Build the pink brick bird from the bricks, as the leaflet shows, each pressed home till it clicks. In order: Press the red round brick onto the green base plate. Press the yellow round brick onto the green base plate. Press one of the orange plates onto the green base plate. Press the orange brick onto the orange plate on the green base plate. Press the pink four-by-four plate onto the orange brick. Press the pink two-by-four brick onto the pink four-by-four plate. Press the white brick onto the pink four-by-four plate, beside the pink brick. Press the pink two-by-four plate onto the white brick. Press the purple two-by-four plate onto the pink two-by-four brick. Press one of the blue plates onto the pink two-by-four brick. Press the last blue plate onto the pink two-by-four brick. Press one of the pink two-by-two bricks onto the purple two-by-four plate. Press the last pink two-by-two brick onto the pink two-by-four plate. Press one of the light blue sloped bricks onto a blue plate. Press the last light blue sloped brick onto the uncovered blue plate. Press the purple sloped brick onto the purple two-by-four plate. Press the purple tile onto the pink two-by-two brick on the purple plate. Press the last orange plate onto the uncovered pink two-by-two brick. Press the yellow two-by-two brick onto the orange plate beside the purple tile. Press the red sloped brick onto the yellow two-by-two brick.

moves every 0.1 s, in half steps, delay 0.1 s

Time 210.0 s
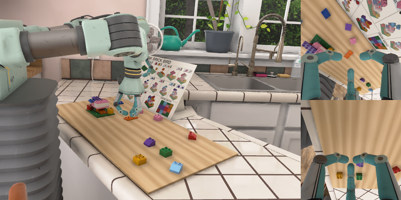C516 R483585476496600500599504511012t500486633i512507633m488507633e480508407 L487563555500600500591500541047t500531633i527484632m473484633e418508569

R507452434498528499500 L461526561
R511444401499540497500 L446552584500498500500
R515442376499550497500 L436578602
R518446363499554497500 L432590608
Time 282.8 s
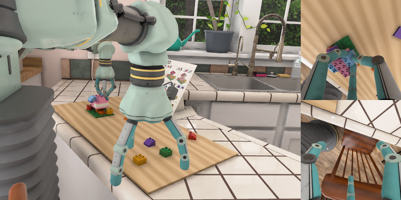C516 R498563358500600500542500409137t500424647i566538647m434538647e460498298 L446589556498600498583503556023t500512641i523494645m478495644e377525556

Rt500502500i497498500m504498500 L507492504t500510502i505495500m494495500
Rt500503500i496498500m504498500 L504482500t500513504i505493501m495492501
Rt500503500i496498500m504498500 L500466500t500512505i503493502m497493502
Rt500503500i496498500m504498500 L506454490t500509504i501495502m499495502
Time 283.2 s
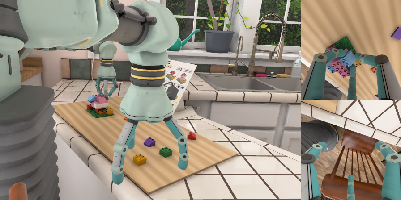C516 R498563358500600500542500409127t500428647i562536647m438536647e460498298 L447588557497600498583503556040t500524644i527489645m473489645e378525556

Rt500503500i496498500m504497500 L516452470t500506502i500497501m499497501
Rt500503500i496498500m504497500 L538462437500498500500i500498500
Rt500503500i496498500m504497500 L561478399
Rt500503500i496498500m504498500 L579492370501496498500m500499500
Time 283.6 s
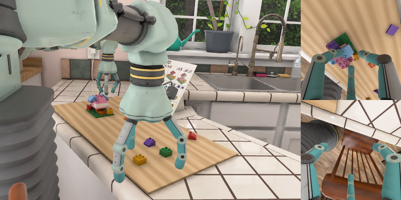C516 R498563358500600500542500409117t500432647i557533647m443533647e460498298 L451581552498600498583503556048t500532646i528485646m472485646e384527556

Rt500503500i496497500m505498500 L589500353501496498500
Rt500503500i496497500m505498500 L591506350501496498500
Rt500504500i496497500m504497500 L591512350501496498500
Rt500504500i496498500m504497500 L591516350501496498500
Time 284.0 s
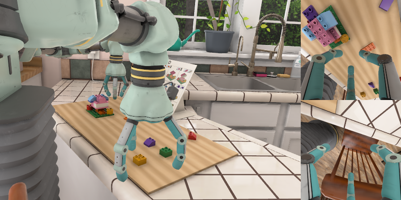C516 R498563358500600500542500409107t500436647i552530647m448530647e460498298 L465582529498600499582502558049t500532646i528484646m472484646e404535552

Rt500504500i496498500m504497500 L591518350501496498500
Rt500504500i496498500m505498500 L593520351501496498500e645530427
Rt500504500i496498500m505498500 L593524351501496498500e640516419
Rt500504500i496498500m505498500 L592526352501496498500e634512411
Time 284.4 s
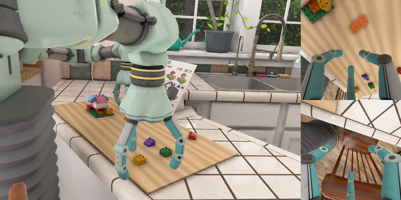C516 R498563358500600500542500409097t500441647i548528647m453527646e460498298 L481585505499600499580502560049t500532646i528484646m472484646e427541542

Rt500504500i496498500m504497500 L590528351501496498500e627506402
Rt500504500i496497500m504497500 L587532356501496498500e615514395
Rt500504500i496497500m504497500 L582536365499496497500e602514394
Rt500504500i496497500m504498500 L570538385499496497500e582512403
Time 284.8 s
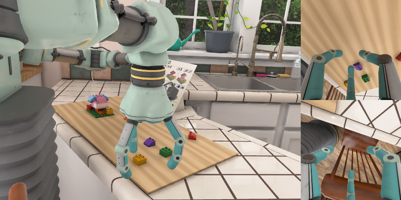C516 R498563358500600500542500409086t500445647i544525647m458524646e460497298 L496591482499600500579501562049t500532646i528484646m472484646e446542526

Rt500504500i496498500m504498500 L551536416e557512425
Rt500505500i495498500m504498500 L528528449
Rt500505500i495498500m504498500 L512516477
Rt500505500i496498500m504497500
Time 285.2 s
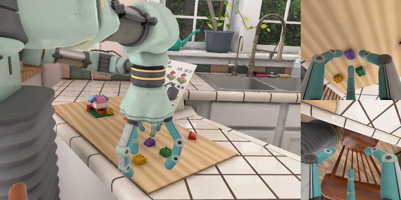C516 R498563357500600500542500409076t500451647i539522647m462522647e460497298 L504597468499600500578501563049t500532646i528484646m472484646e453544516

Rt500505500i496497500m504497500
Rt500505500i496497500m504497500
Rt500505500i496497500m504498500
Rt500505500i495498500m505498500
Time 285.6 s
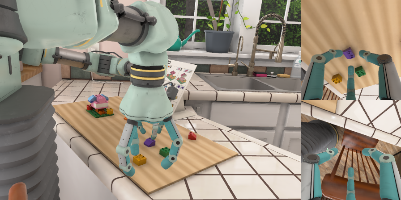C516 R498563357500600500542500409065t500457647i534519647m467519647e460497298 L505597468500600500578500563049t500532646i528484646m472484646e453544516

Rt500505500i495498500m505498500
Rt500505500i495498500m504498500 L498498503
R497498505t500505500i496497500m504497500 L497498505
Rt500505500i496497500m504497500
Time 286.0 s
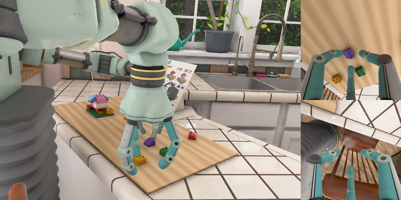C516 R498563357500600500542500409053t500463647i529517647m472517647e460497298 L505597468500600500578500563049t500532646i528484646m472484646e453544516

Rt500505500i496497500m504497500
Rt500505500i496497500m504498500
R497496501t500505500i495498500m504498500
Rt500505500i495498500m504498500
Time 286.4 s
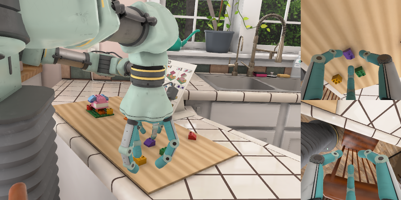C516 R498563358500600500542500409041t500469647i524514647m476513647e460497299 L505597468500600500578500563049t500532646i528484646m472484646e453544516

Rt500505500i495498500m504498500
Rt500505500i496497500m504498500
Rt500505500i496497500m504498500
Rt500505500i496497500m504498500 L498502499
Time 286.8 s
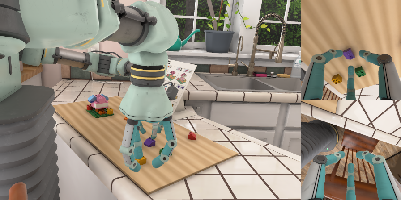C516 R498563358500600500542500409030t500476647i519511647m481511647e460497299 L505597468500600500578500563049t500532646i528484646m472484646e453544516

Rt500505500i495497500m504497500 L499508497
Rt500505500i495497500m504497500 L500518496500502500500
Rt500505500i495497500m504497500 L499530497
Rt500505500i495497500m505498500 L498534499
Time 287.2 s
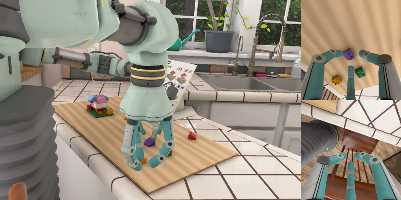C516 R498563358500600500542500409018t500482647i514508647m485508647e460497299 L505599468500600500578500562049t500532646i528484646m472484646e453546515

Rt500505500i495497500m505498500 L497530501
Rt500505500i495497500m505498500 L497518501
Rt500505500i495497500m505497500 L497508501
Rt500505500i495497500m505497500
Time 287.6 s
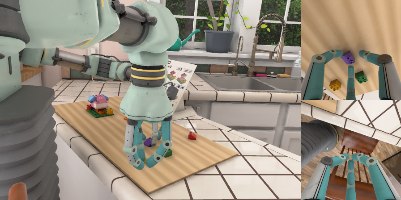C516 R498563358500600500542500409006t500488647i508505647m490506647e460497299 L505604468500600500578500562049t500532646i528484646m472484646e453548515

Rt500505500m505497500
Rt500505500
Rt500504498i494497497m505497497
Rt500505498i492496496m507496496 Lt500497500i498501500m503501500
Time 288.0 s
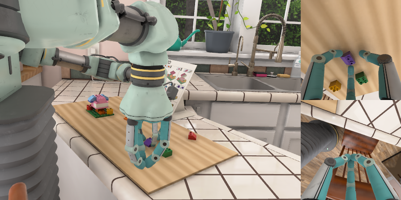C516 R498563358500600500542500409000t500492648i506504648m493504648e460497299 L505604468500600500578500562049t500532646i528484646m472484646e453548515

Rm507496496 Lt500489500i490505500m510506500
Rt500505498i493496496
Lt500496499i494503499m505503499
Lt500493496i488507494m512506494
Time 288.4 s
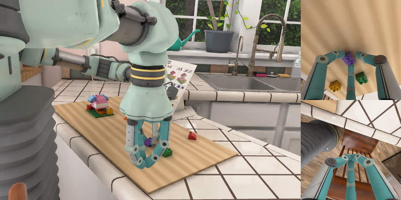C516 R498563358500600500542500409000t500492647i506503648m493504648e460497299 L505604468500600500578500562033t500522646i522488647m478488647e453548515

Lt500488494i481510490m519510490
Lt500487494i480510489m520510489
Lm520508490
Lt500493497i480507490
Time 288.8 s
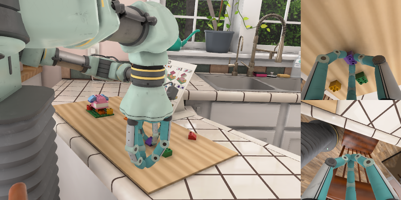C516 R498563358500600500542500409000t500492647i506503648m493504648e460497299 L505604468500600500578500562025t500516643i521492645m479492645e453548515

Rt500504497 Lm520507490
Ri494497496
Rm506496496
hold
Rt500504498
hold
L497488501
L497468501m521506491
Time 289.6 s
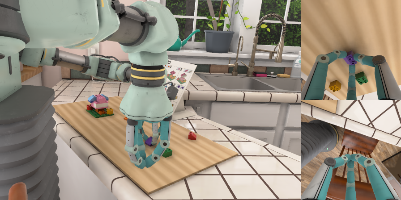C516 R498563358500600500542500409000t500492647i506503648m494503647e460497299 L505604468500600500578500562025t500516643i521492645m479492645e453548515

L497438501
Rm505496497 L497406501m521506490
L498394499
Ri495497497 L497408501
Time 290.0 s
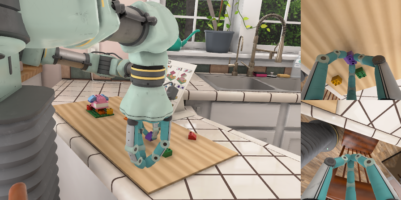C516 R498563358500600500542500409000t500492647i506503647m493503647e460497299 L505595468500600500578500562025t500516643i521492645m479492645e454541516

L497436501
Li480506491
hold
L497494501m521506490
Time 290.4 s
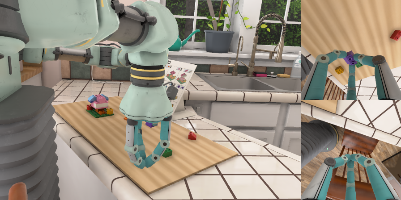C516 R498563358500600500542500409000t500492647i506503647m493503647e460497299 L505584468500600500578500562025t500516643i521492645m479492645e455535516

hold
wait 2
Lt500494497
B499506505
B497518513
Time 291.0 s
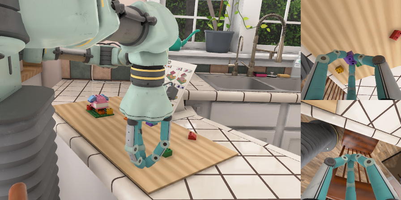C516 R498563358500600500542500409000t500492647i506503647m493503647e460497299 L505584468500600500578500562025t500516643i521492645m479492645e454535517

Rt500503498 B494533524
Li479506491m521505490 B491547533
L493500515498500499500 B489557541
Rt500504498m505497497 B488563545
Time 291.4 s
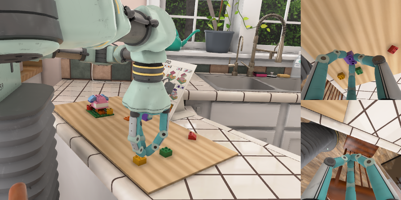C516 R497563380500600500548500412000t500491646i506503647m493503647e464497324 L496584490500600500574500568025t500516643i521492645m479492645e439535540

Li479506490 B487564546
B487562545
B488556541
L499496495i479505490 B491547535
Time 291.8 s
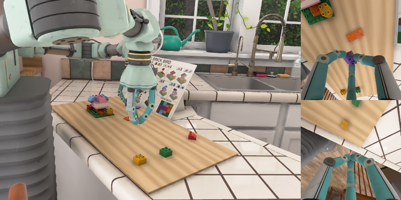C516 R491563420500600500559499419000t500491646i506503647m493503647e465497358 L476585529500600500565500576025t500516643i521492645m479491645e414535570

Lm522506490 B494536526
Rm504497497 B496521516
hold
Li478505490
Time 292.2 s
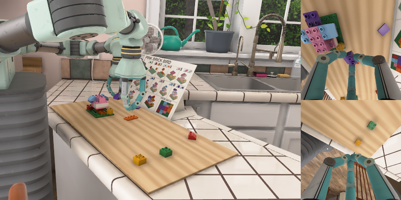C516 R485563441500600499564499423000t500491646i506503647m493503647e465498372 L463585548500600499560501580025t500516643i521492645m479491645e403535581

hold
hold
Lm522505489
hold
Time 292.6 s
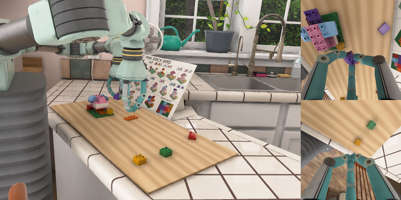C516 R486563438500600500564500423000t500491646i506503647m493503647e465497372 L464584546500600500560500580025t500516643i521491645m479491645e403535581

hold
hold
hold
hold
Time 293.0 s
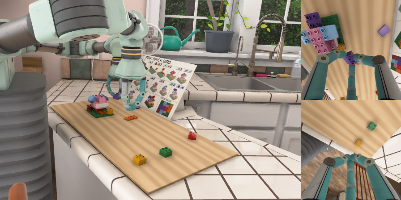C516 R486563439500600500564500423000t500491646i506503647m493503647e465497372 L464584547500600500560500580025t500516643i521491645m479491645e403535581

hold
hold
R490490517502510501500 L487488506500488500500
R483484536507520504500 L475478510498474499500
